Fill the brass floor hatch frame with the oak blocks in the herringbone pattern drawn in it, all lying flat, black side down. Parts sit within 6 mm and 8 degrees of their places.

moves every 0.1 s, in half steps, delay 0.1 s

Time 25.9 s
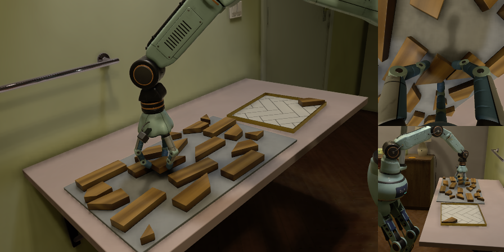C524 R472602441499600500427500568050t500467646i528516647m471517646e541488428

R554486554498508499500
R570494569498510499500
R581498581500512500500
R588500587501512498500
R592500590501514498500
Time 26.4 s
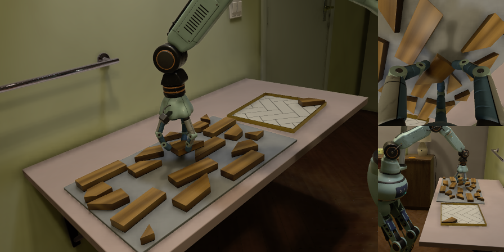C524 R487598457499600499433500574050t500467646i528516647m471517646e550478437

R592500590501514498500
R592500590500514500500
R590498592500514500500
R590500592501512498500
R593500591501512498500
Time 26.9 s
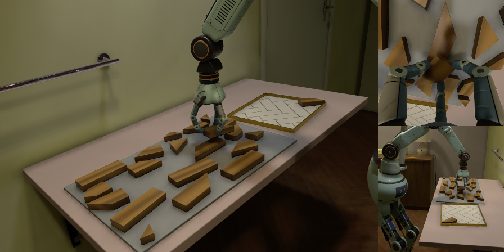C524 R512598482499600499443500582050t500467646i528516647m471517646e563473450

R592500590500514497500
R592500590500514497500i487494496
R592500590501514498500
R592500590500514500500
R590500592500512500500
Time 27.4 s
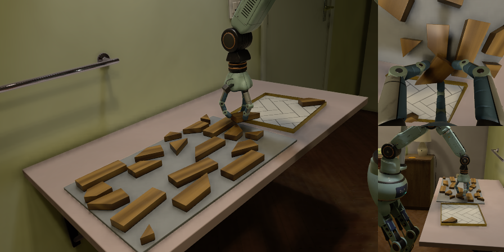C524 R537598507500600500453500588050t500467646i528517647m471517646e576473462

R590500592501512498500
R590498592501514498500
R590500589501514498500
R592502590501514498500
R592500590501514498500
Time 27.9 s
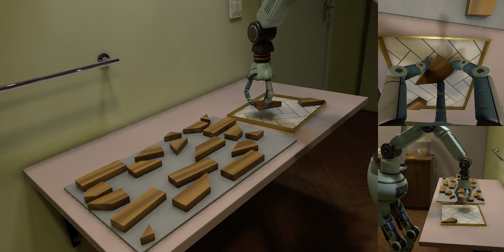C524 R562598532500600499465501594050t500467646i528517647m471517646e590478473

R592502593503514500500
R590506589503512500500
R579510580500510500500
R571510570500510500500
R556510555501508498500
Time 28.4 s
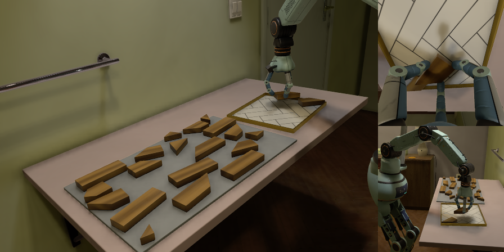C524 R585599556499600499476500597050t500467646i528517647m471517646e602491484

R540508539501506498500
R523506525501504498500
R511504515
R506502505
R502500501
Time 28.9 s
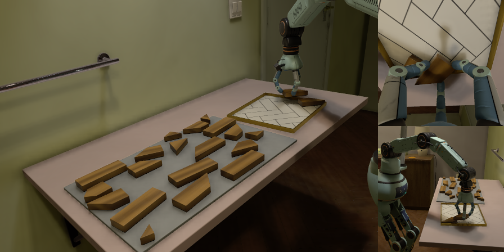C524 R595601565500600500481500598050t500467646i528517647m471517646e607501489

R500500500502500501500
hold
hold
R497506500
R497512500498498499500
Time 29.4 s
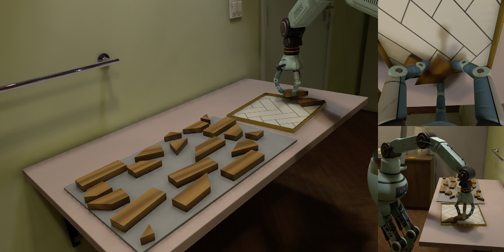C524 R596601566500600500481500598050t500467646i528517647m471517646e608500489

R499512502
R499510502500500497500
R498512499501500496500
R498516499504500495500
R501516498504500495500
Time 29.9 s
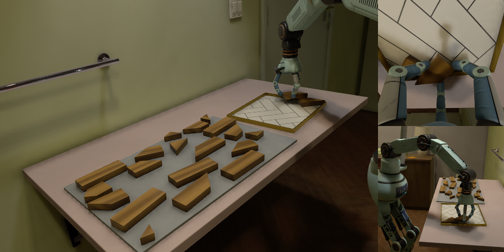C524 R595605566502600500480500598050t500467646i528517647m471517646e607503489

R501514498502500494500
R503508497502500494500
R504506498
R503502500501500498500
R503502500
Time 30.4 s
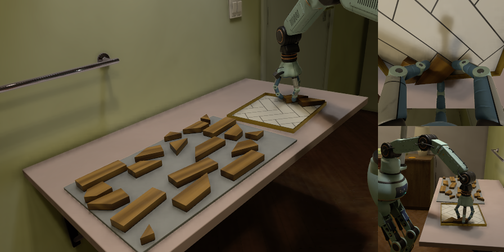C524 R596608566506600502480499598050t500467646i528517647m471517646e606503489

Ri488493496m514494495
hold
hold
Rt500505498i494497498m507496498
Rt500501500i499500500m499500500
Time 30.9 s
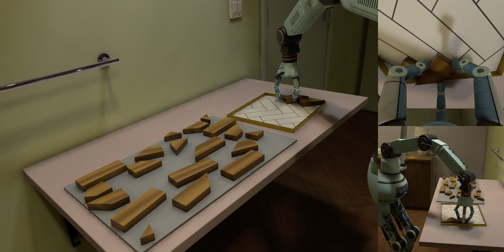C524 R596608566506600503480499598050t500467646i528516647m471517646e606503489

Rt500498500i501501500m498501500
R500498500t500496500i503502500m497502500
R501486498t500489500i510506500m492505500
R500470497t500479500i520511500m482510500
R492452488t500479500i520511500m481511500
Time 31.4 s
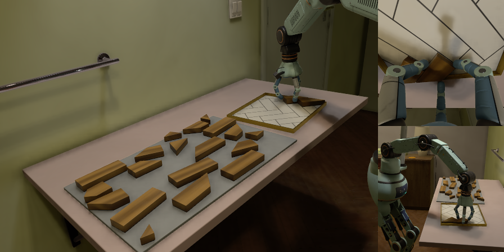C524 R596607565506600503480499598061t500461647i533519647m467520646e606502489

R481442476500498500500
R464446459500494500500
R450460442499492502500t500498500m498501500
R434478423499490502500
R423492409497488500500
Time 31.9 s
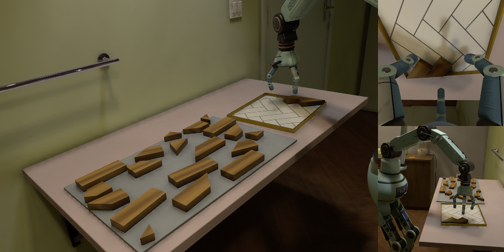C524 R591595559506600503478498597104t500440647i552530647m448530646e602487482

R418500402497488500500
R418500402499488502500
R418500402499486502500
R418500402499486502500
R416500401499488502500
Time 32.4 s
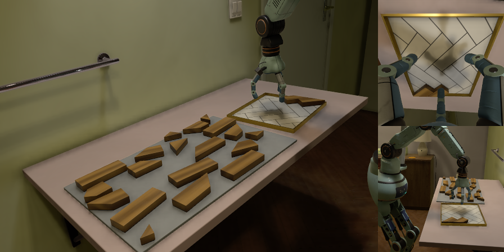C524 R570593534505600504467498594104t500440647i552530647m448530647e591472470

R418500402497488500500
R418500402496488502500
R418500402497488503500
R418498405499488502500
R418500402499486502500
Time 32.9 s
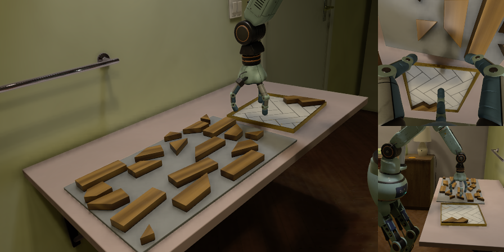C524 R545593504503600503455499589104t500440647i552530647m448530647e580466458

R418500402497486503500
R416500404497488503500
R416500404499488502500
R418500402499486502500
R418500402497486500500
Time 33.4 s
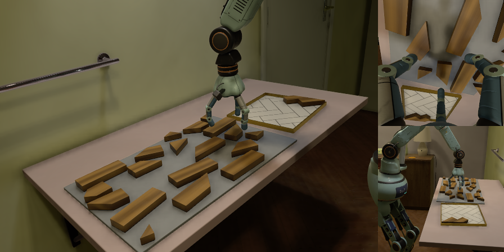C524 R523593478502600503445499583104t500440647i552530647m448530647e569464446

R418502402497488500500
R416502404497488503500
R416500404497488503500
R416500404499488502500
R418500402499486502500
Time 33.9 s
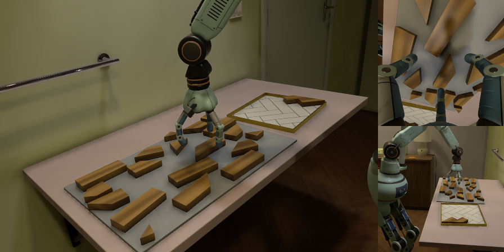C524 R500593451501600502435499576104t500440647i552530647m448530647e557467433

R418506402499486502500
R418510402499488502500
R416514404497488503500
R418520405497488503500
R426522414499488502500
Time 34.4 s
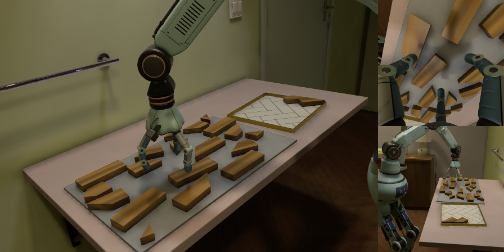C524 R478595424500600501426499568104t500440647i552530647m448530647e544477419

R435522425499490502500
R451522440499492502500
R464520456499494502500
R478514474
R488510487499498502500
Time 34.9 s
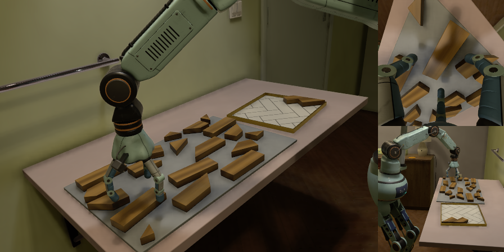C524 R463600406500600501421500561104t500440647i552530647m448530647e535491408

hold
hold
R500500500
hold
R500504500t500507500i495497500m505497500
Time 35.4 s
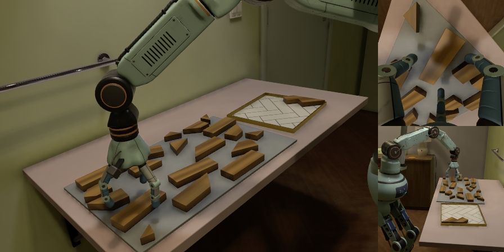C524 R461602403500600500420500560104t500440647i552530647m448530647e535493407

R501516498t500514500i490494500m510494500
R501530498t500512500i490494500m510494500
R498528499t500506500i490494500m510494500
R500516500t500502500i490494500m510494500
R500506500t500508500i490494500m510494500
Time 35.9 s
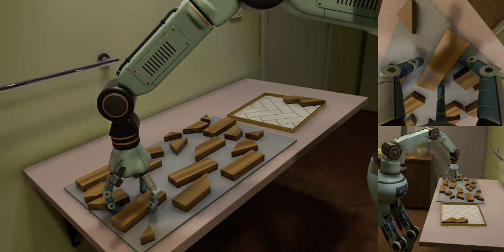C524 R461607403500600500420500560077t500453647i540523647m460523647e533496407

Rt500512500i489494500m510494500
Rt500512500i495497500m504497500
Rt500500499i495497500m501500500
Rt500503499i496497499m504498499
Rt500506498i492494497m508494497
R500498500t500510498i490493496m510493497
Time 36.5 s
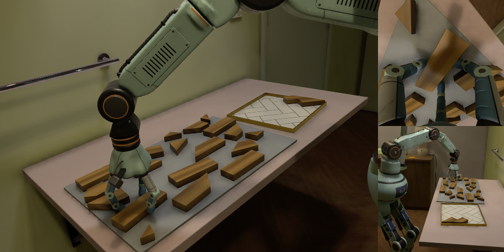C524 R461607403500600500420500560060t500460647i531519647m468519647e533497407

R500490500m508495498
R500480500m506496499
R505468504i493493498m505496499
R511462509500498500500
R523464522500496500500
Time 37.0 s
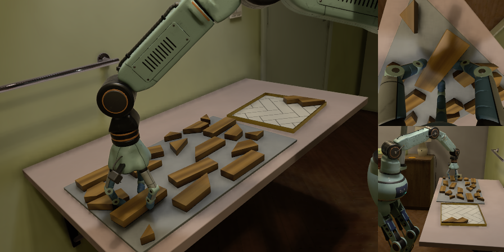C524 R461604403499600500420500560055t500461647i529518646m472517646e534494407

R536472538500494500500
R553486555498492499500
R567496569498490499500i494492498m504495498
R580498583500488500500
R587498589501486498500
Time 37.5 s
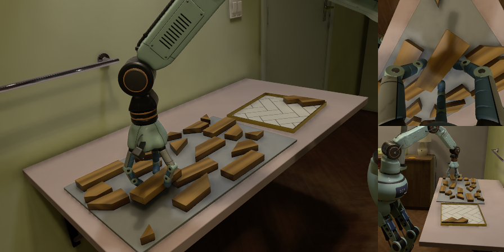C524 R473598415499600499417500555055t500461647i529518646m472517646e541481415

R590498592501486498500
R589498590501486498500
R590498594498486499500
R590500592498486499500
R590500592501486498500
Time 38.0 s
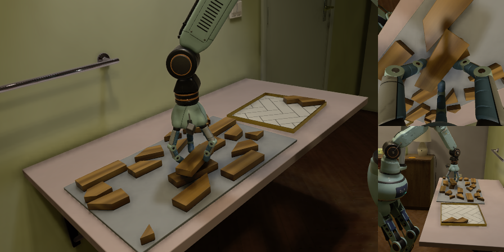C524 R496598440499600500410499543055t500460647i529518646m472517646e553470430

R587498592501486498500
R587498592501486498500i494491498m503495499
R590500592501486498500
R590500592501486498500
R590498592501486498500
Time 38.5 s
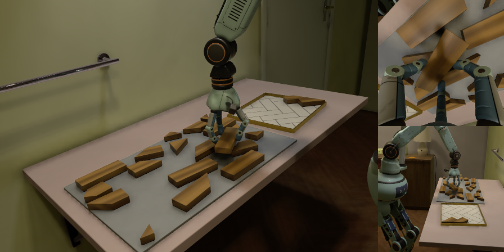C524 R521598465499600500405499531055t500460647i529518647m472517646e566464443

R587498592500486500500
R589498593500486500500
R589500593501486498500m502495499
R589500593501486498500
R590500592501486498500
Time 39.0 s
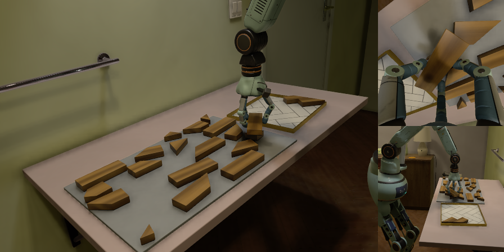C524 R545598490499600500402499518055t500460647i529517647m472517646e579463455

R590500592501486498500
R589500593501486498500
R587500592501486498500
R589504590501486498500
R589506590500486500500
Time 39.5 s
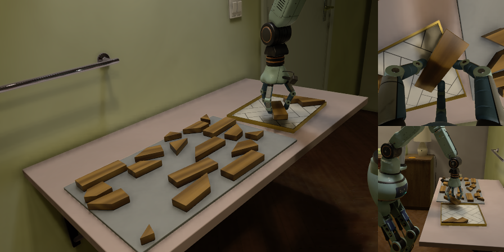C524 R567598513499600500400499506055t500460647i529517647m472517646e592467467

R580508583500486500500i495492498m501495500
R569508571501488498500
R553508555501492498500
R539508541501494498500
R523506525
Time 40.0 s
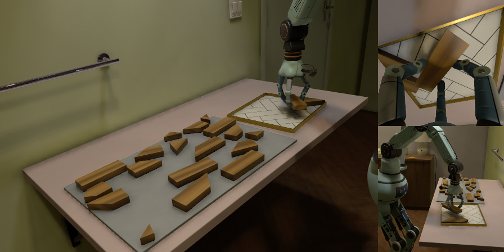C524 R589600536499600499400499494055t500460647i529517647m472517647e603476477

R514504514
hold
hold
hold
hold
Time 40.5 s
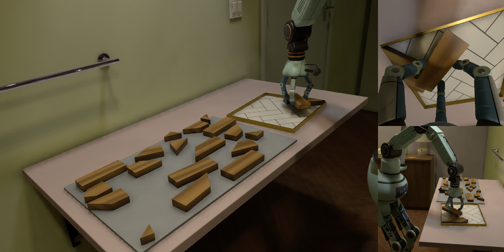C524 R593601540500600500400500492055t500460647i529518647m472517647e605478479

R502506504503498500500
R503512505503496500500
R503512503m502494499
R502510501
R502514501502500501500
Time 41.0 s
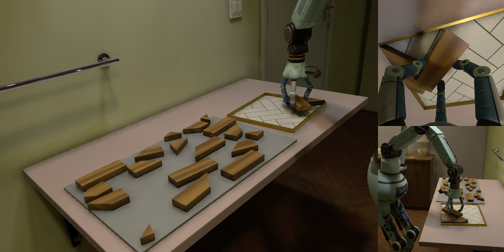C524 R593603541500600501400500491055t500460647i529517647m472516647e605480479

R502518501
R502518501
R505516504
R506510505
R506506505
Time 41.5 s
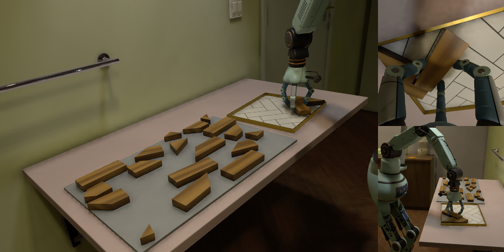C524 R594608542499600502400500491055t500460647i529517647m472516647e605482481

R506502502
R504502501
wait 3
Rt500505499i497496499m501497499
Rt500501500i499500500m501500500
Rt500498500i502501500m498501500
R500498500t500496500i504502500m496502500
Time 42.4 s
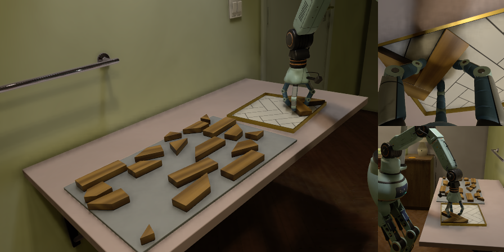C524 R595608542499600502400500491056t500459647i529518647m472517646e606483482

R500484500t500490500i512506500m487507500
R498468499t500479500i522511500m478512500
R492452488t500485500m481511500
R481442476500502500500t500493499
R467446459500504500500
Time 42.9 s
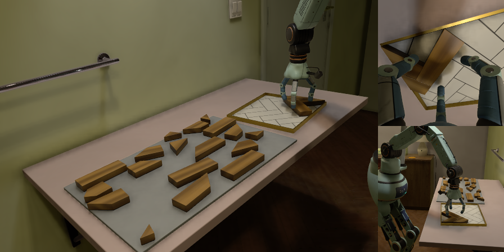C524 R594602541499600502400500491098t500440647i548528647m452527647e606479479

R452460442498506499500
R436478420498508499500
R424494404499510502500
R420500399499510502500
R419500398497510500500
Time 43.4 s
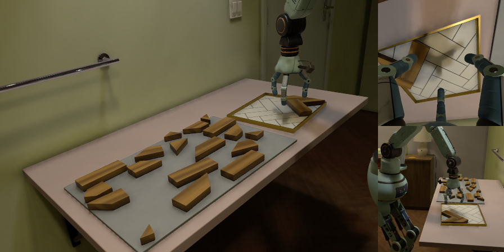C524 R582593526500600502400500496104t500440646i552530647m448530647e599466468

R420500399497510500500
R419500401499510502500
R420504399499510502500
R419508398497510500500
R422516400497510500500
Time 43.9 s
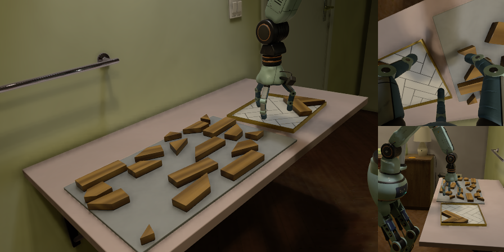C524 R558594495500600502400499507104t500440646i552530647m448530647e587459456

R421520402499510502500
R428522408499508502500
R438522422499506502500
R454520440499506502500
R464520456499506502500
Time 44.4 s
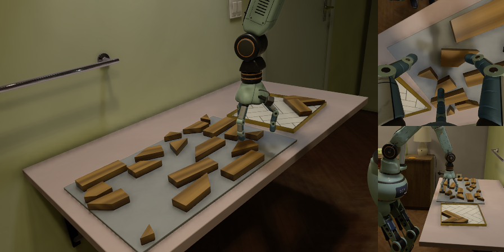C524 R538599470500600501401500514104t500440646i552530647m448530647e574460447

R478516474
R489510485
R495504493
hold
hold
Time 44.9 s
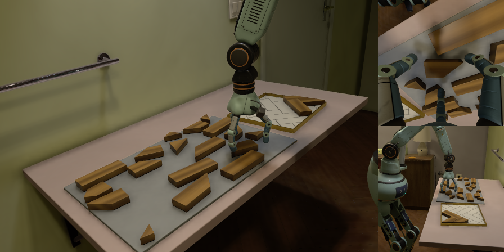C524 R533602463499600501401499517104t500440646i552530647m448530647e569463444

hold
R500516500t500514500i490494500m510494500
R500532500
R500528500i490494500m510494500
R500514500i490494500m510494500
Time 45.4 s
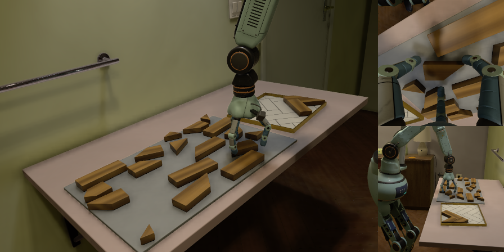C524 R533606463499600500401499517087t500451647i545526647m455526647e567465446

R500506500t500504500i490494500m510494500
R500502500t500511500i489494500m510494500
Rt500512500i490495500m510495500
Rt500508500i499500499m501500499
Rt500500499i495498498m506497498
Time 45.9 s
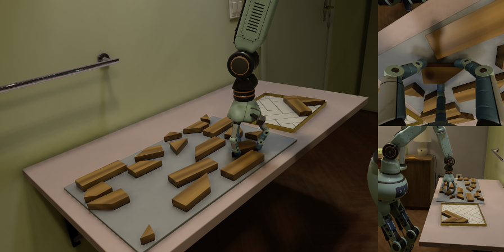C524 R533608463499600500401499517061t500462647i533518647m466519647e566466446

Rt500502499i491495497m511494497
R500498500
R500490500t500506498i491497498m511494497
R500480500t500506499
R503468503500498500500
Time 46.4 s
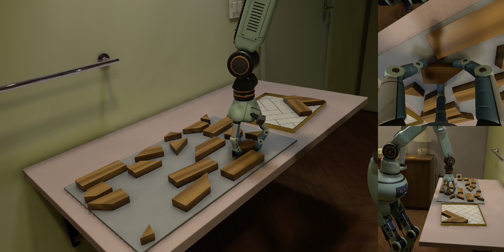C524 R533607463499600500401499517059t500462646i532516646m467519647e567466446

R508462509500492500500i491498498
R516466521500484500500m510494498
R524474533498476499500
R534486547498464499500
R542496559500454500500
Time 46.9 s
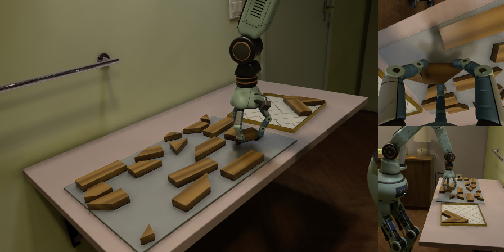C524 R536598467499600500400499506058t500462646i531517646m466519647e573460445

R550500571500446500500i491499498
R556500579501442498500
R558500580501440498500i491496498m511494497
R558502580500438500500
R558504580500438500500
